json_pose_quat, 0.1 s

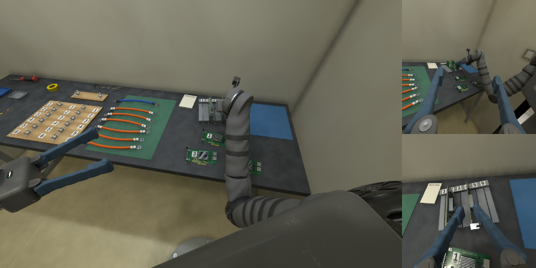R 596 -309 78, 69 -19 -70, -32 -95 -6, 23. L 372 129 268, 33 -94 -7, -93 -33 17, 124. Camera 93 -25 572, 61 -21 -77, -33 -94 0
{"right": {"position": [0.596, -0.309, 0.078], "rotation": [0.037, 0.907, -0.160, 0.388], "gripper": 0.023}, "left": {"position": [0.372, 0.129, 0.268], "rotation": [0.441, 0.630, -0.371, 0.520], "gripper": 0.124}}

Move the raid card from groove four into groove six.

{"right": {"position": [0.596, -0.309, 0.079], "gripper": 0.000}}
